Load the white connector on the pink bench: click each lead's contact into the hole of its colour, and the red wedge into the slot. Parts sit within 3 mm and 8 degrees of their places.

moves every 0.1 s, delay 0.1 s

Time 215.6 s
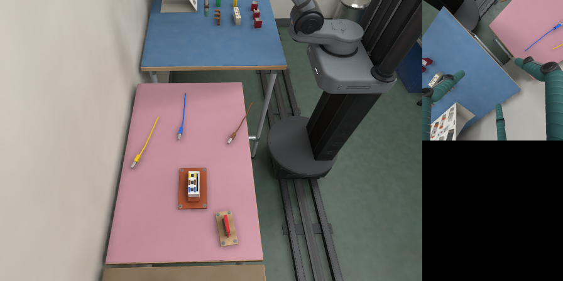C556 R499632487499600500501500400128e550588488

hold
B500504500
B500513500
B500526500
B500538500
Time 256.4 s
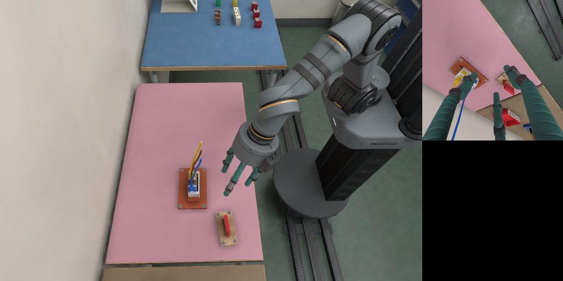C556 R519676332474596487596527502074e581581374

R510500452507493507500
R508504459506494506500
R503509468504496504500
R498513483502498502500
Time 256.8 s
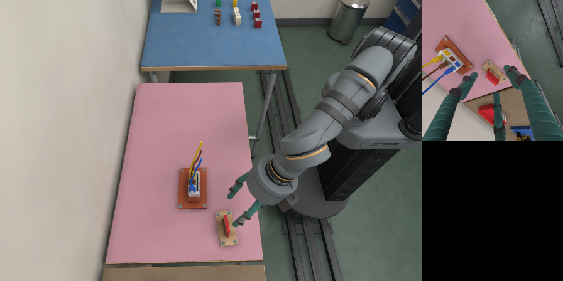C556 R523677313467594494593534513074e585586358

R496514494
R497509500
hold
hold
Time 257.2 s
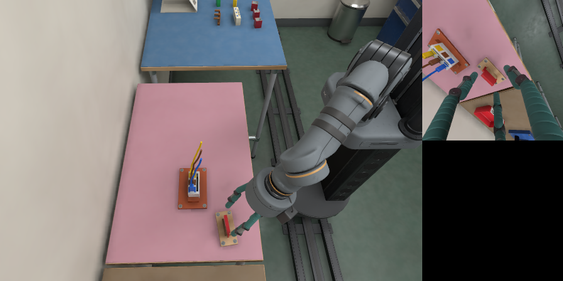C556 R521682310466594494593534515074e583590353

hold
R497509499499499501500
R494518499
R494520499499499501500
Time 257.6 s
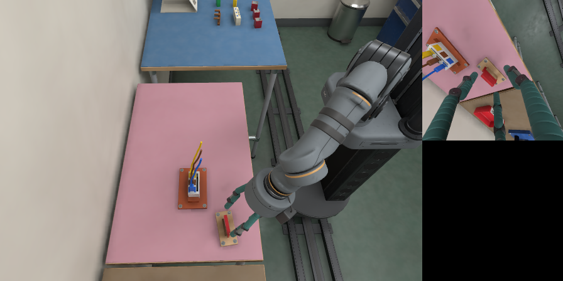C556 R521685309465593493592535515074e583590353

R494515498
R497509499
hold
hold
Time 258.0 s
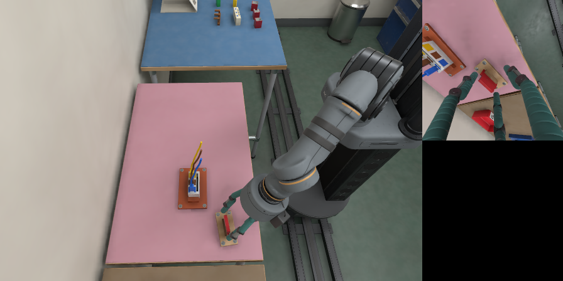C556 R519690309465593493592536515074e580593351

hold
R500500500500500500460
R500501500500500500460
R500501500500500500460
R500501500500500500460
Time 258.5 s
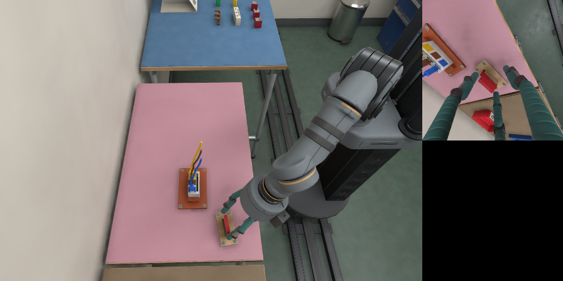C556 R519690309464593492592536515067e580593351

R499501500500500500460
R500501500500500500460
R500501500500500500460
R500501500500500500460
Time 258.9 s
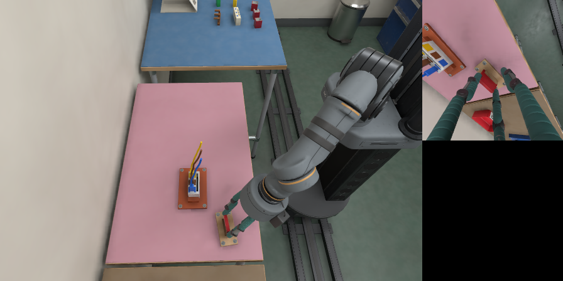C556 R518690309464593492592537515056e580593351

hold
hold
hold
hold
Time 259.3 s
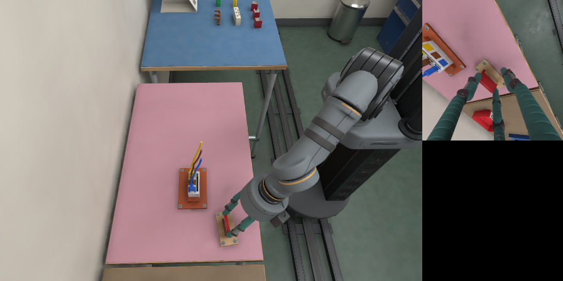C556 R518690309464593492592537515055e580593351

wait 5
R500492500
R500483500
R499476501
R498476504500501499500
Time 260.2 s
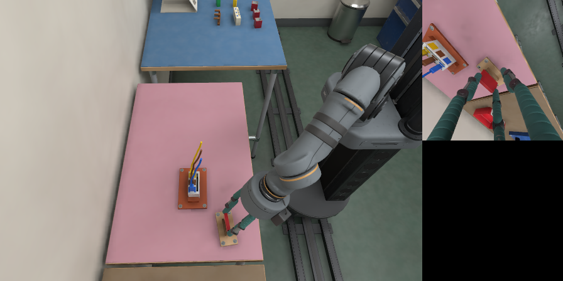C556 R519686309464593492592536515055e581591352

R495482514500502499500
R491490525500504499500
R487495537501505498500
R485497544501506497500
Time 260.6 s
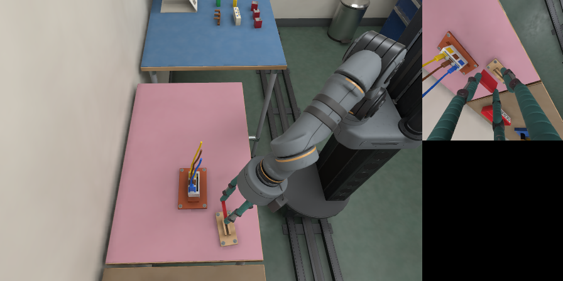C556 R516679317465594494593535512055e581588358

R484498546501506497500
R485498544501506498500
R485499534501505498500
R483500522501504499500
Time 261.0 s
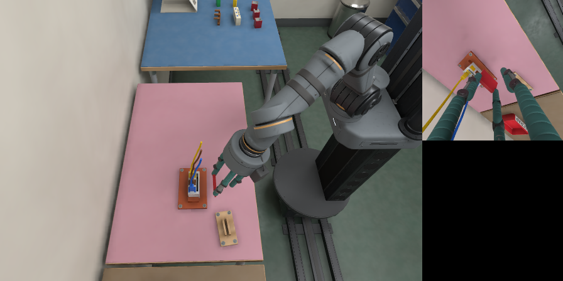C556 R509678336468595498595532504055e577585367

R479502511
R477502504
R479502501
R483501500
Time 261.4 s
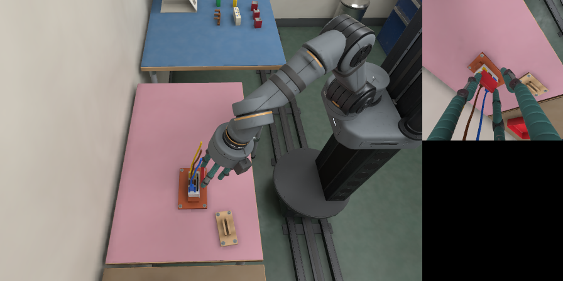C556 R500679341469595500595531502055e571587370

R490500500
hold
hold
hold
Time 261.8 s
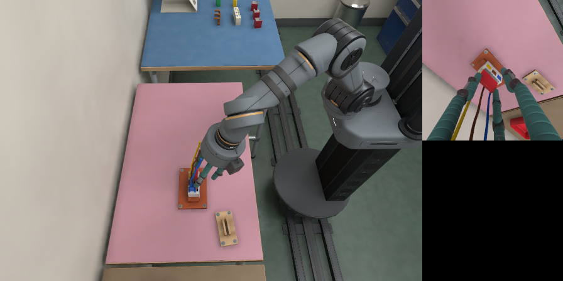C556 R496679341469595499595531502055e567589370

hold
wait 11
R500503499499500503500
R500505498498499505500
R501505498499499504500
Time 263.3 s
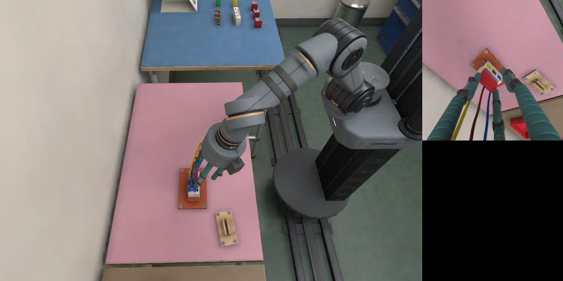C556 R496679341467594499594533502055e568589370

R501504499
R500505500
R500506500
R500508500
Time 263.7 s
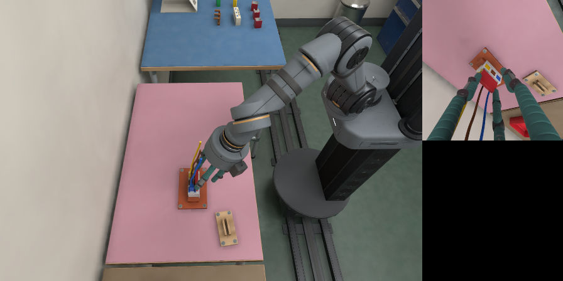C556 R497681340464593498593536502055e569588369

R500510500
R500510499
hold
hold
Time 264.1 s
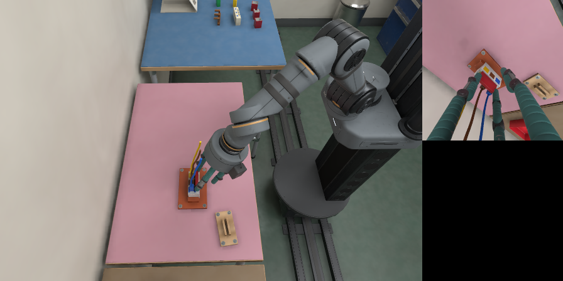C556 R497685340464593498593536502055e568589369

hold
hold
hold
R500500500
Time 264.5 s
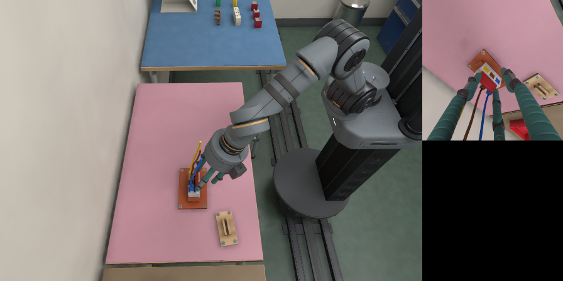C556 R497684340464593498593536502055e568589369

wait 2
R500503500
R500507500
R500509499
R500509499
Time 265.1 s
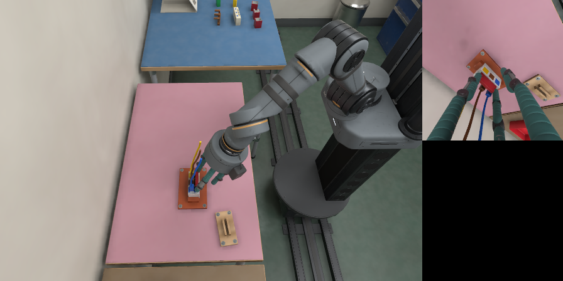C556 R497686340464593498593536502055e568590369

R501508499
R501509499
R500510499
R500511499
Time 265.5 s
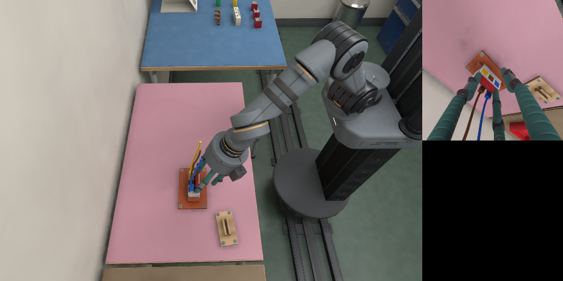C556 R497687340463593498593537502055e567590368

hold
R500512499
hold
hold
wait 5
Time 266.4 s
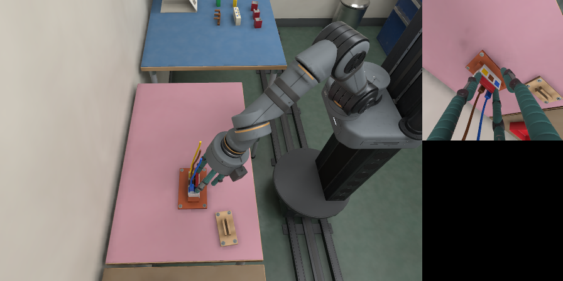C556 R497687340462592498592538502055e568590368

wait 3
R500507499e499503498
R500502499
R500500499
R500498499
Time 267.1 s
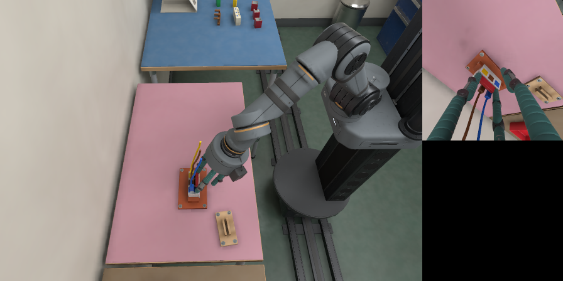C556 R497687340463593498593537502055e569590367

hold
R500498499
hold
hold
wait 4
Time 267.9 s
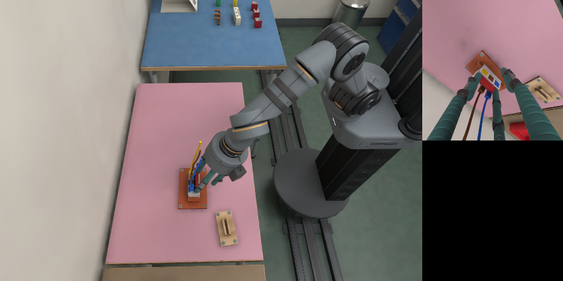C556 R497687340464593498593536502055e568590367

hold
hold
R500498499500500500515
hold
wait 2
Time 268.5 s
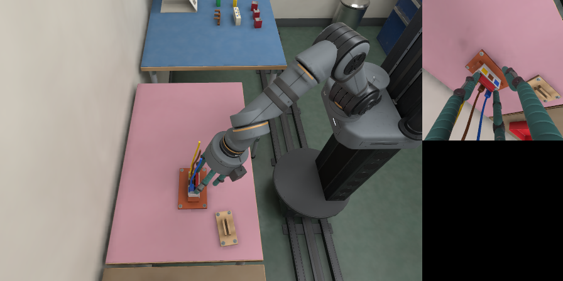C556 R497687340464593498593536502067e568590367

hold
R502494501
R505486501
R510479501
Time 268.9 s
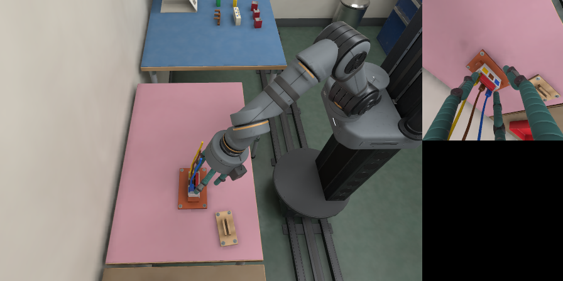C556 R497686340464593498593536502070e569590368

R515474501
R522473500
R529476500
R531480501
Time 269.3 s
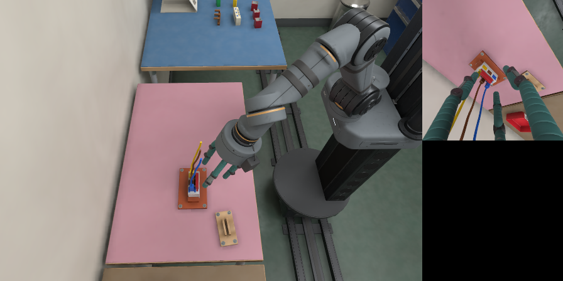C556 R505674340463593497593537502070e577584371

R530483501
R523487501
R517491500
R509496500
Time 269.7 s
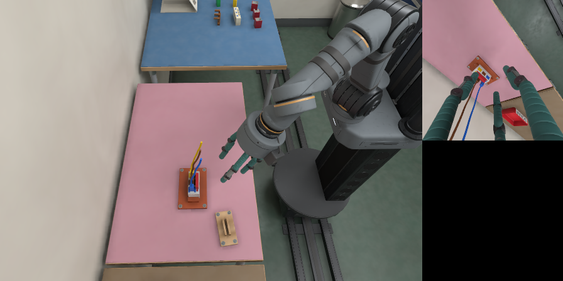C556 R517667341463593497593537502070e588579374

R503499500
hold
hold
hold
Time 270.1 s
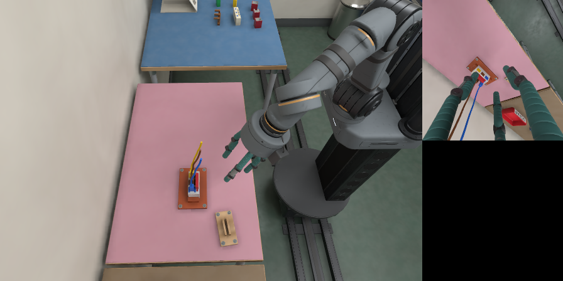C556 R518666341464593498593536502070e590578374

hold
hold
hold
hold
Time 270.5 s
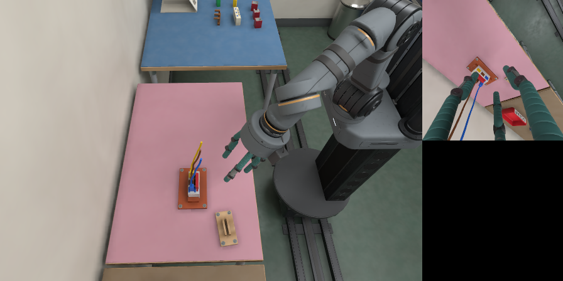C556 R518666341464593498593536502070e590579374

hold
hold
hold
hold
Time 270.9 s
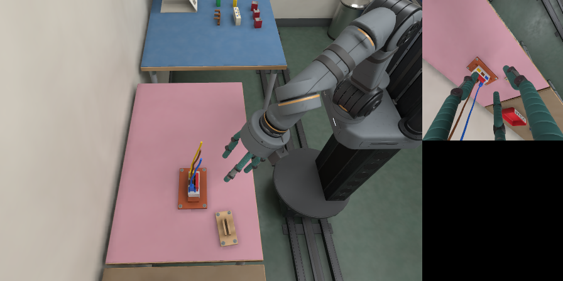C556 R518666341464593498593536502070e590579374

done
